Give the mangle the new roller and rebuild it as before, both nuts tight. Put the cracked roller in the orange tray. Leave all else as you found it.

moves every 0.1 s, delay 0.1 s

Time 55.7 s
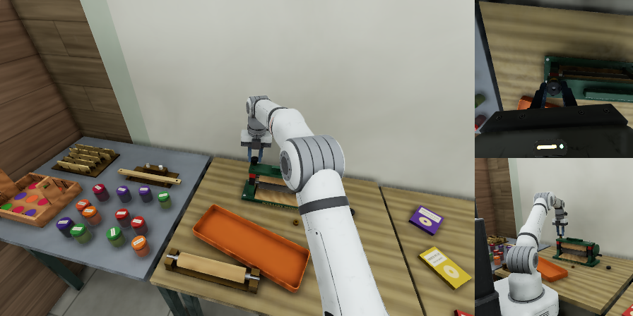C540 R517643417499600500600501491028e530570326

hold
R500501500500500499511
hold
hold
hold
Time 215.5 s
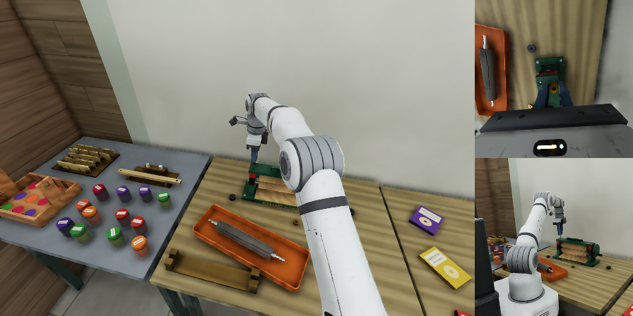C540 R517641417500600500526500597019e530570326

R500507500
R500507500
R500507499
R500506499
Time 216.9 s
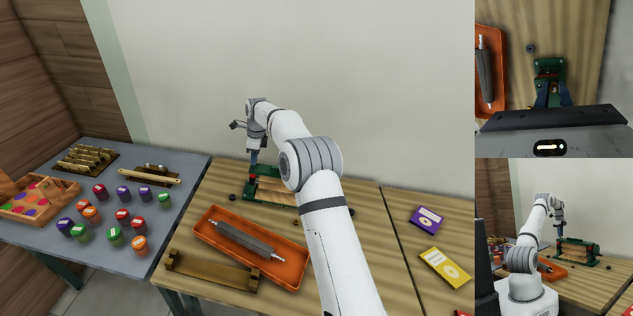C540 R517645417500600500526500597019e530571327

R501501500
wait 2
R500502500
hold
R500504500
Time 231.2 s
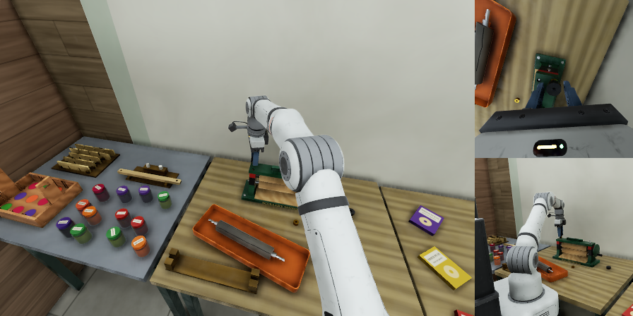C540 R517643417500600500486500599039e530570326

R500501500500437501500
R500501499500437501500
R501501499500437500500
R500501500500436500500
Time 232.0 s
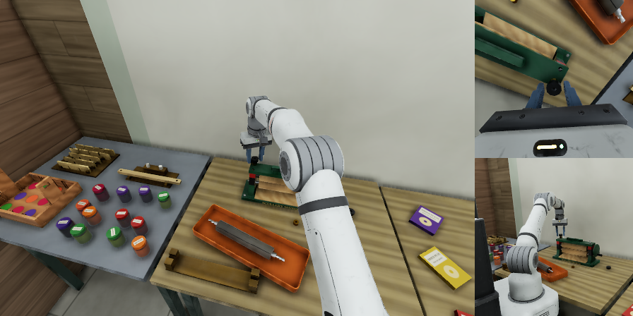C540 R517643417500600500407500465039e530570326

R500501499500437500500
R500501499500437500500
R500500500500436500500
R500501500500436500500
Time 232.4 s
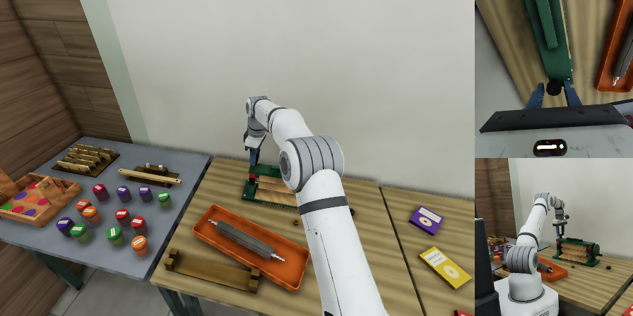C540 R517643417500600500469500405039e530570326

R500501500500437500500
R500501500500437500500
R500501500500437500500
R500501500500437500500
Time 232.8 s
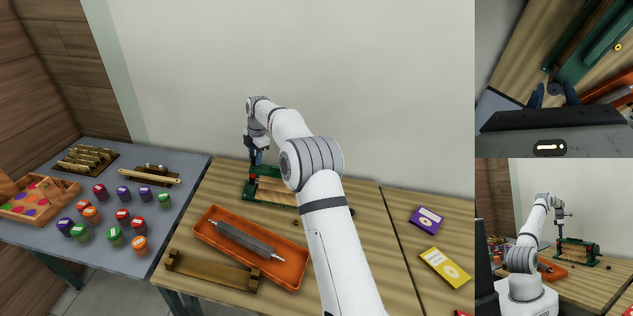C540 R517643417500600500555500417039e530570326

R500501499500437500500
R500501499500440500500
R500501500500461500500
R500501500
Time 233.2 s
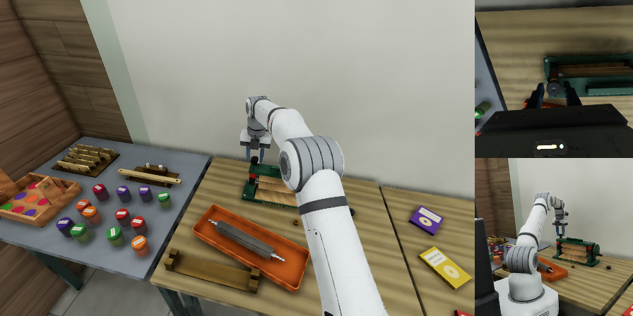C540 R517643417500600500599500486039e530570326

hold
R500500500500500500500
hold
hold
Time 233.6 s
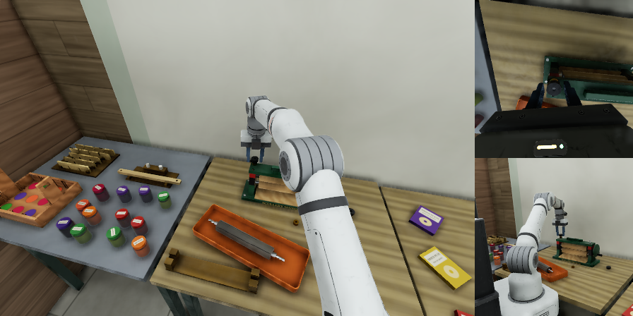C540 R517643417500600500600500492039e530570326

R500501499500500500479
hold
hold
R500501500
hold
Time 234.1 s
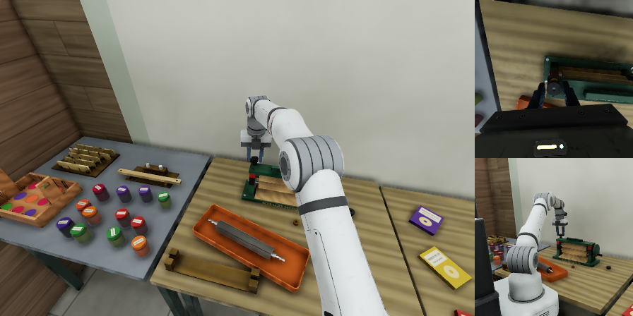C540 R517643417500600500600500492030e530570326

hold
R500501500500504500500
R500501500500525500500
R500501500500548500500
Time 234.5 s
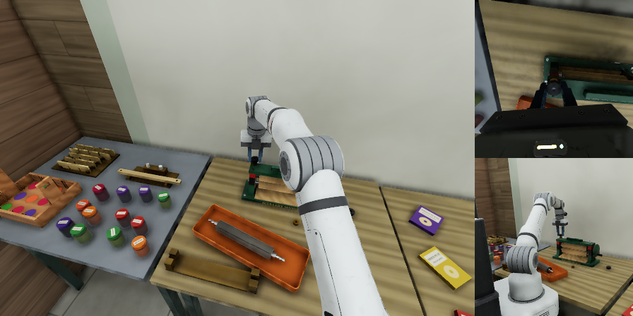C540 R517643417500600500600500490028e530570326

R500501500500560500500
R500501500500563500500
R500501500500563500500
R500501500500563500500
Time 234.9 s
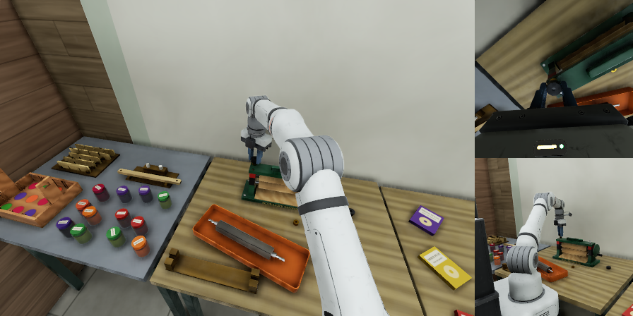C540 R517643417500600500566500424028e530570326

R500501500500564500500
R500501500500564500500
R500501500500563499500
R500501500500563499500
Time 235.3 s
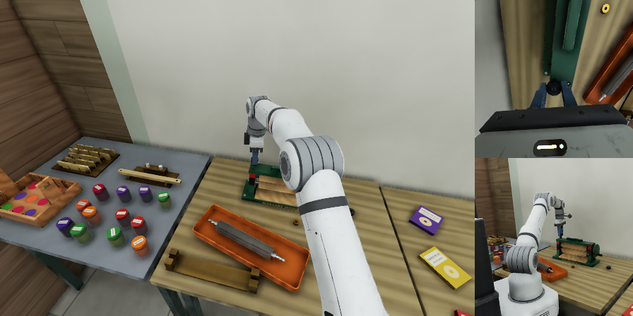C540 R517643417500600500482500402028e530570326

R500501500500563499500
R500501500500564499500
R500501500500564499500
R500501500500563499500
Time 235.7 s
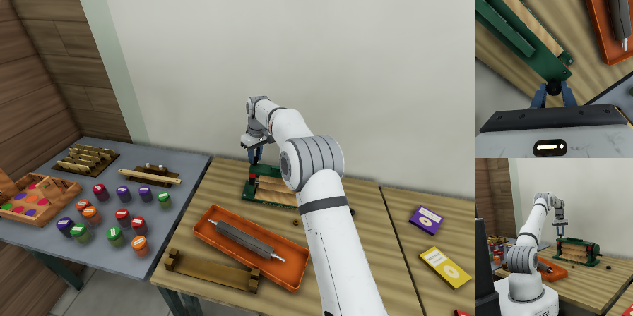C540 R517643417499600500412500453028e530570326

R500501500500563499500
R500501500499563499500
R500501500499564499500
R500501500499564499500
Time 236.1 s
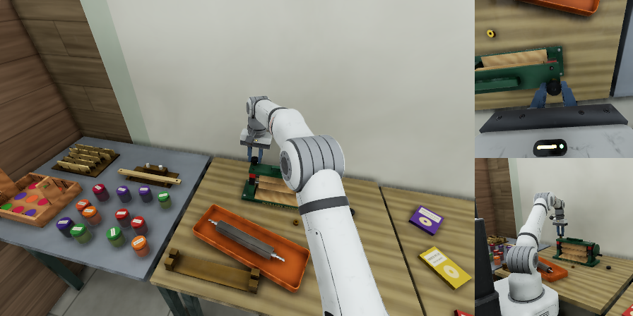C540 R517643417499600500408499539028e530570326

R500501500500563499500
R500501500499563499500
R500501500499563499500
R500501500499563499500
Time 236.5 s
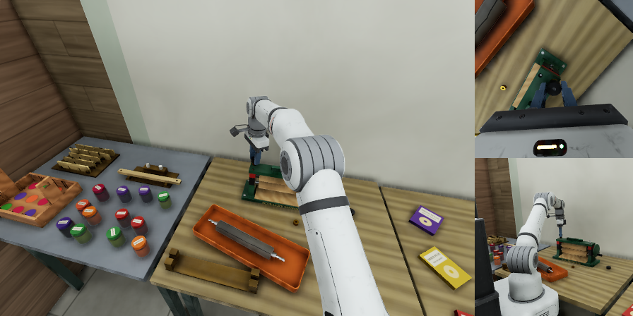C540 R517643417499600501473499596028e530570326

R500501500499563499500
R500501500499564499500
R500501500499564500500
R500501500499559500500
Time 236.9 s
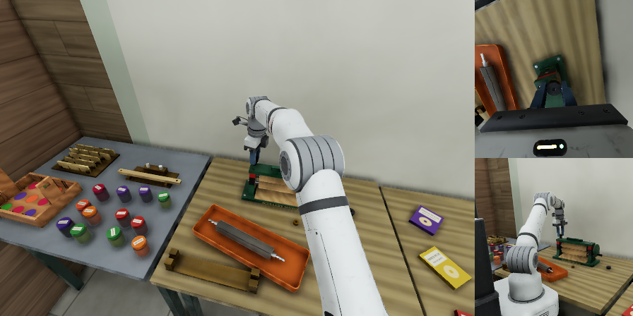C540 R517643417500600501559500581028e530570326

R500501500499538500500
R500501500499516500500
hold
hold
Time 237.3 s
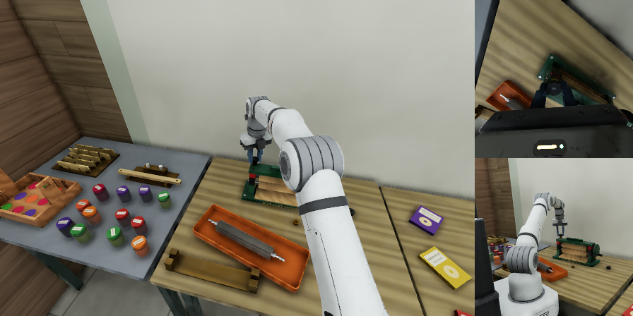C540 R517643417500600500593500537028e530570326

R500501500500499500511
hold
hold
hold
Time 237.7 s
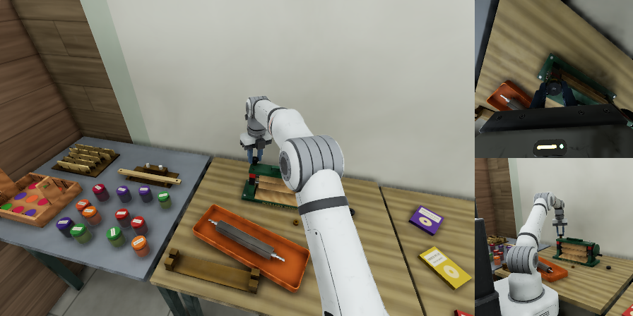C540 R517643417500600500593500536034e530570326

R500501499500496500500
R500501500500475500500
R500501500500452500500
R500501500500440500500
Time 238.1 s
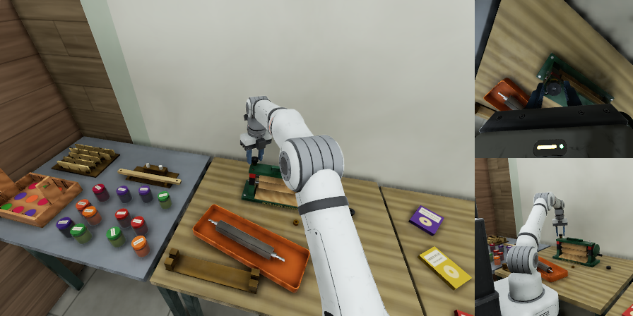C540 R517643417500600500588500548039e530570326

R500501499499437501500
R500501499499437501500
R500501500500437500500
R500501500501437500500
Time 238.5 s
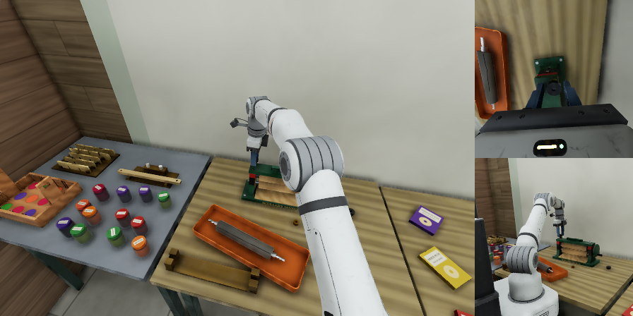C540 R517643417500600499519501598039e530570327

R500500499500436500500
R500501500499436500500
R500501500500437500500
R500501500500437501500
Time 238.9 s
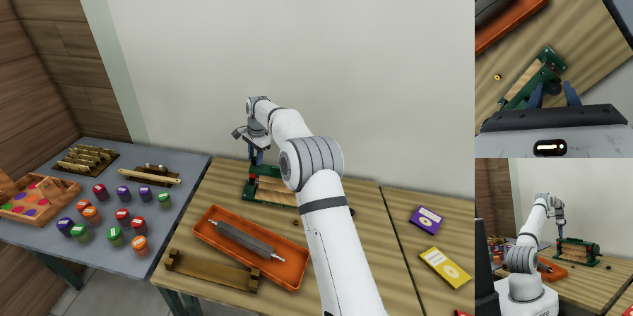C540 R517643417500600500435500576039e530570326

R500500499500437501500
R500502500500437500500
R500502500500436500500
R500501500500436500500
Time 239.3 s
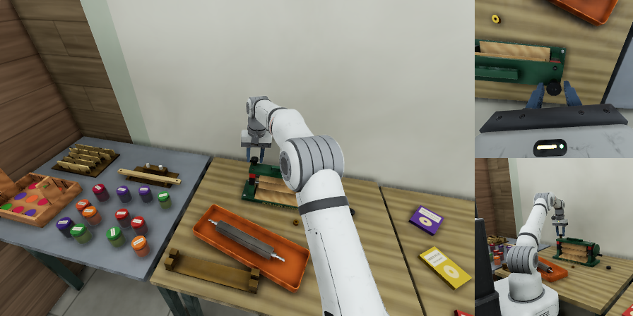C540 R517643417500600500400500498039e530570326

R500501500500437500500
R500501500500437500500
R500500499500437500500
R500500499500437500500
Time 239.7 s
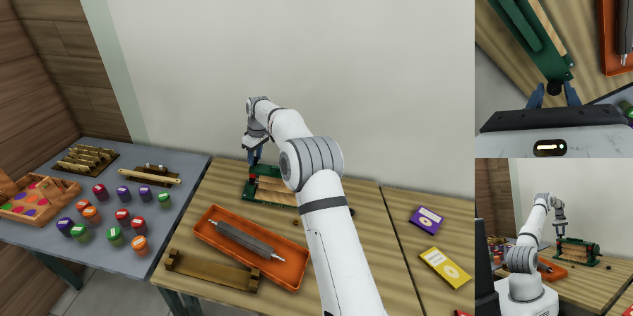C540 R517643417500600500440500420039e530570326

R500501500500437500500
R500501500500436500500
R500501500500436500500
R500500500500437501500
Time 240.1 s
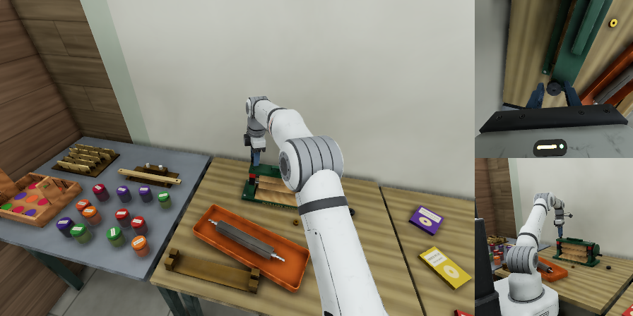C540 R517643417500600500525500403039e530570326

R500501500500437501500
R500501500500437500500
R500501499500441500500
R500501499500461500500
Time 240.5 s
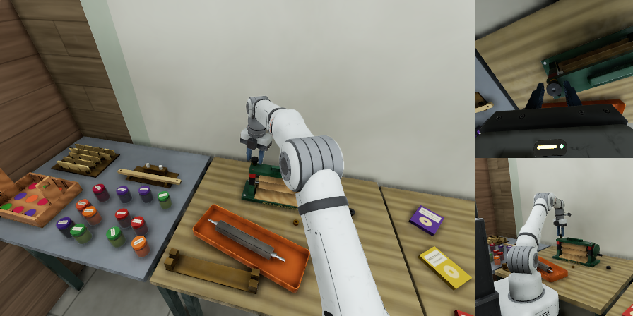C540 R517643417500600500591500459039e530570326

hold
R500501500500497500500
hold
hold
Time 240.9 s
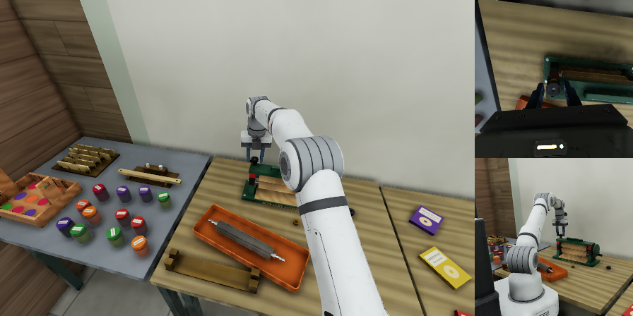C540 R517643417500600500600500492039e530570326

R500501500500501500479
hold
R500501500500500500500
hold
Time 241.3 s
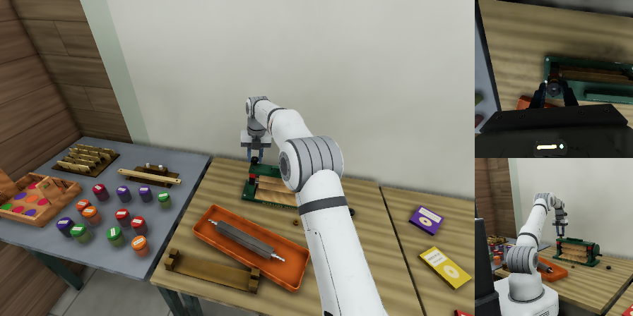C540 R517643417500600500600500492029e530570327

hold
hold
R500500500500504500500
R500501500500525500500
R500501500500548500500
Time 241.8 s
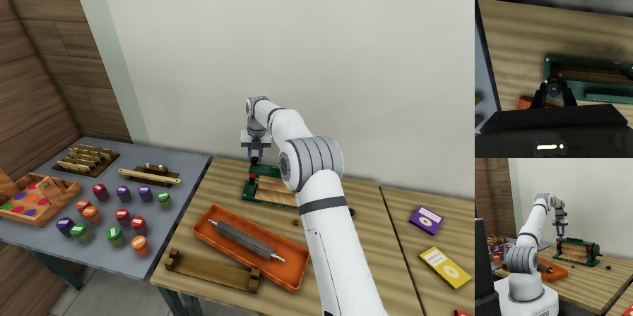C540 R517643417500600500600500490028e530571327

R500501500500560500500
R500501500500563500500
R500501500500563499500
R500501500500563499500
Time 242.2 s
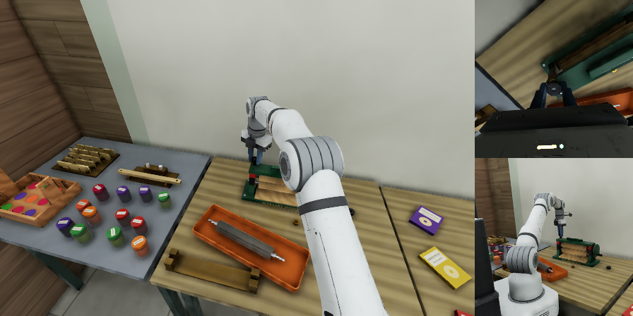C540 R517643417500600500565500424028e530570327

R500501500500564499500
R500501500500564499500
R500501500500563499500
R500501500499563499500
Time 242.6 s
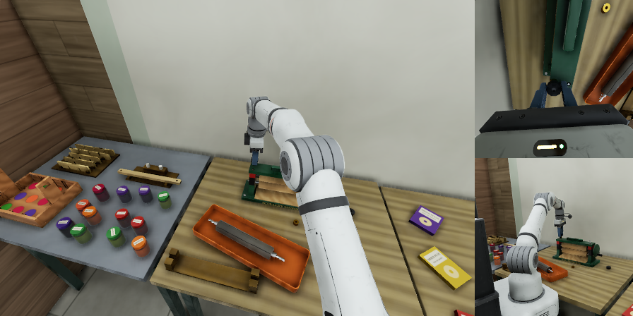C540 R517643417499600500481500402028e530570326

R500501500499563499500
R500501500499563499500
R500501500500564500500
R500501500500564500500
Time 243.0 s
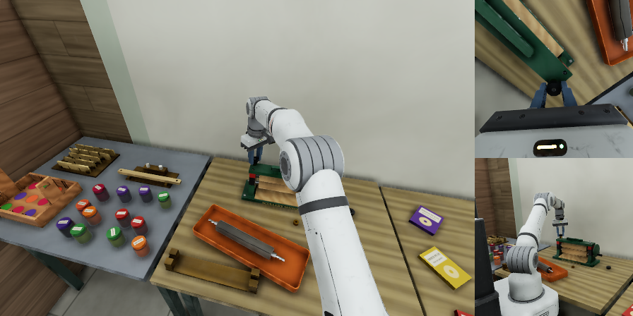C540 R517643417500600500412500453028e530570326

R500501500500563500500
R500501500500563499500
R500501500500563499500
R500501500500564500500
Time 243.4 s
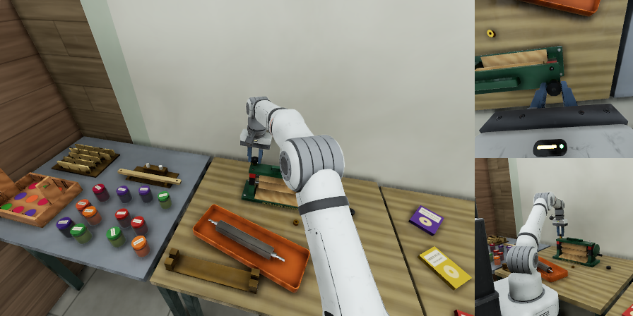C540 R517644417500600500408500539028e530570326

R500501500499564500500
R500501500499563499500
R500501500499563499500
R500501500499563500500
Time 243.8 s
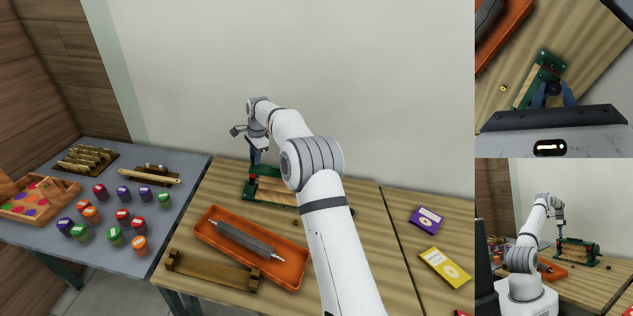C540 R517644417500600500473499596028e530570326

R500501500499564500500
R500501500499564500500
R500501500499563500500
R500501500499559500500
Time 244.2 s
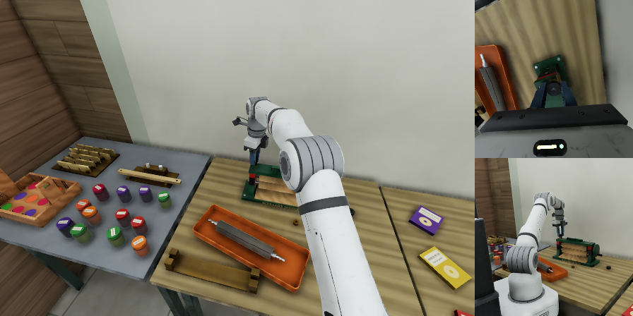C540 R517644417500600501559500581028e530570326

R500501500499539500500
hold
hold
hold
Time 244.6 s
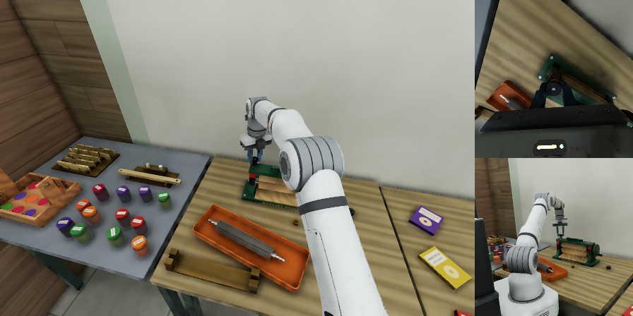C540 R517644417500600500593500536028e530570326

R500501500499500500511
hold
hold
hold
hold
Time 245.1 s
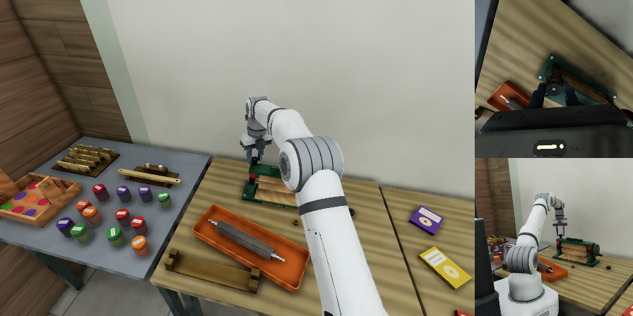C540 R517644417500600500593500536039e530571327

R500500499
R500500499500486500500
R500501499500463500500
R500501500500444501500
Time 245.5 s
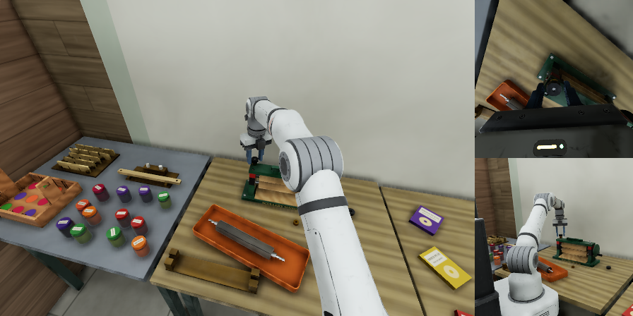C540 R517644417500600500591500542039e530571327

R500501500500438501500
R500501500500437500500
R500501499500437500500
R500501500500436501500
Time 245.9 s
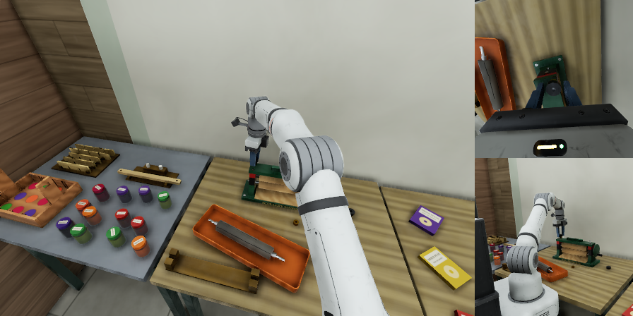C540 R517644417500600500531500595039e530570326

R501501500500436501500
R500501500500437500500
R499501499500437500500
R499501500500437500500
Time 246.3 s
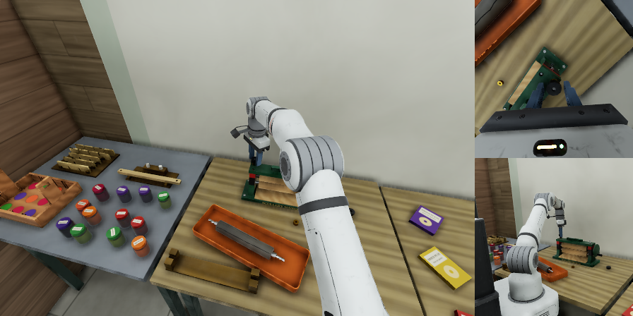C540 R517644417500600500444500583039e530570326

R501501500500437500500
R500501500500436500500
R500500499500436501500
R500500499500437501500
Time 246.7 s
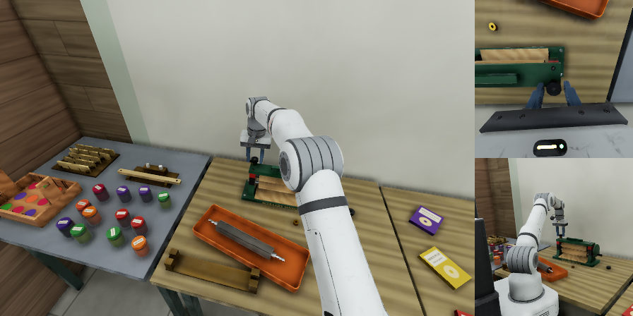C540 R517644417500600500400500508039e530570326

R501501500500437500500
R500502500500437500500
R499502500500436500500
R500500500500437500500
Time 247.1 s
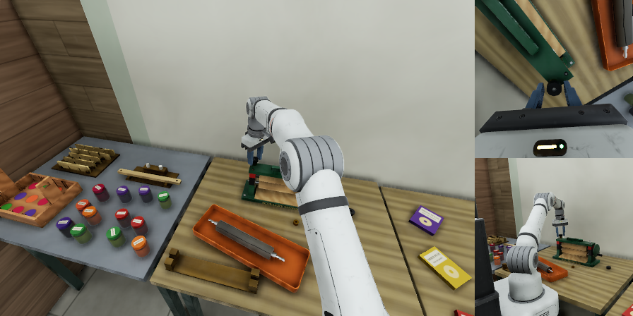C540 R517644417500600500431500428039e530570326

R500500500500437500500
R500501500500437500500
R500501499500436500500
R500501499500436500500
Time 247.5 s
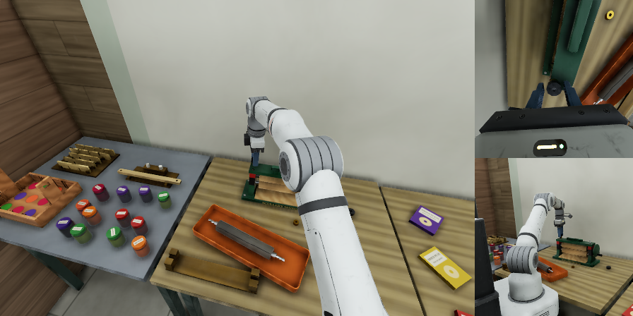C540 R517644417500600500513500401039e530571327

R500501500500437501500
R500501500500437501500
R500501500500437501500
R500500499500450500500
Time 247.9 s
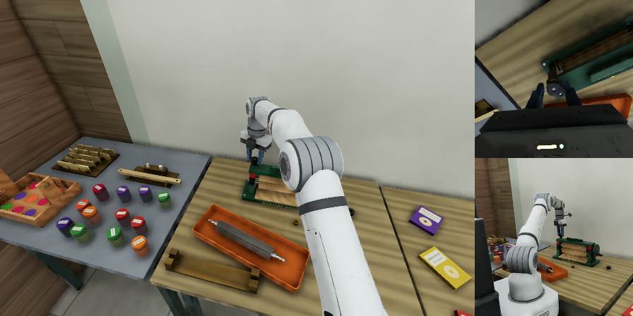C540 R517644417500600500586500449039e530571326

R500501500500474500500
R500501500500492500500
hold
hold
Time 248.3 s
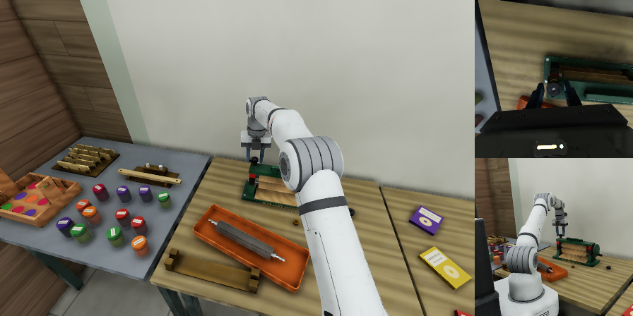C540 R517644417500600500600500492039e530571327

R500500500500501500479
hold
hold
hold
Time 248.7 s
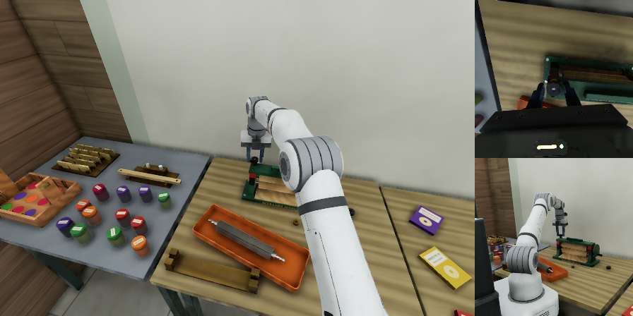C540 R517643417500600500600500492033e530571327

hold
hold
R500501499500510500500
R500501499500530500500
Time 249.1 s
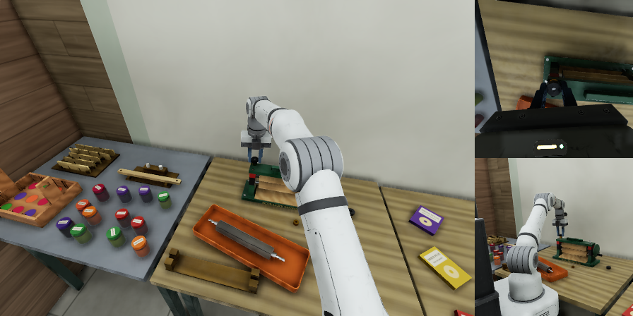C540 R517643417500600500600500491028e530571327

R500501499500545500500
R500501499500551500500
R500501500500551499500
R500501500500551499500
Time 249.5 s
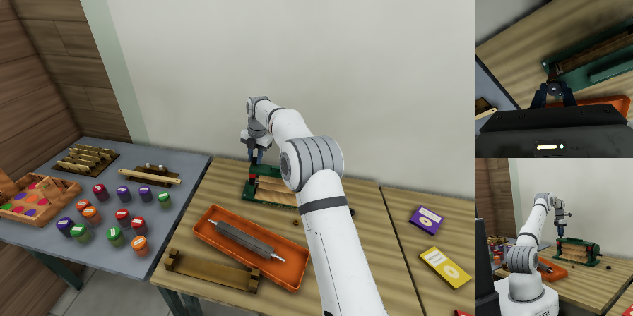C540 R517643417499600500576500434028e530570326

R500501500500551499500
R500501500500551499500
R500501500500551499500
R500501500500552499500
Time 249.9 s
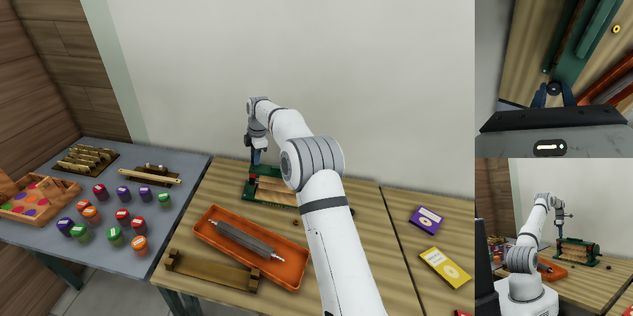C540 R517643417499600500513500401028e530570326

R500501500500546499500
R500501500499536499500
R500501500499528499500
R500501500500525500500
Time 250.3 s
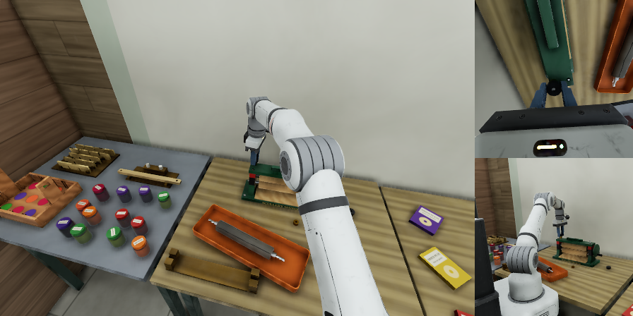C540 R517644417500600500455500410028e530570326

R500501500500524500500
R500501500500524500500
R500501500500524500500
R500501500500524500500
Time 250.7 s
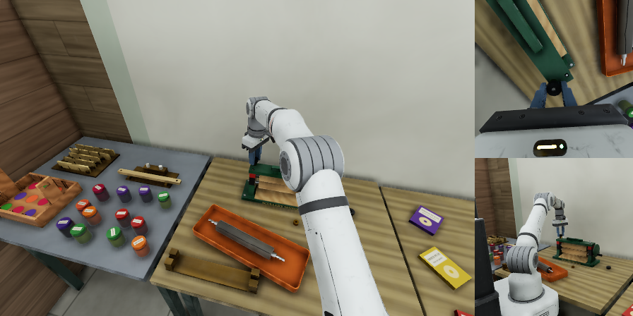C540 R517644417500600500428500431028e530570326

R500501500500524500500
R500501500500525500500
R500501500500525500500
R500501500500524500500
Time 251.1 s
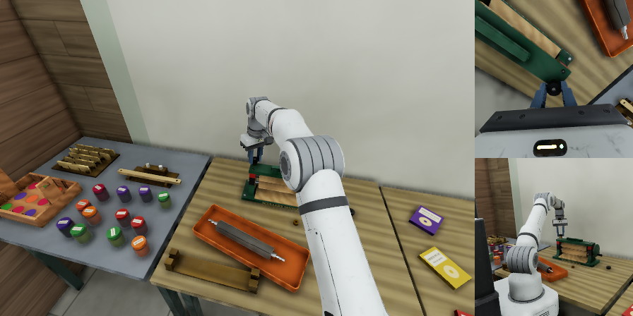C540 R517644417500600500408500460028e530570326

R500501500500524500500
R500501500500524500500
R500501500500525500500
R500501500500525500500
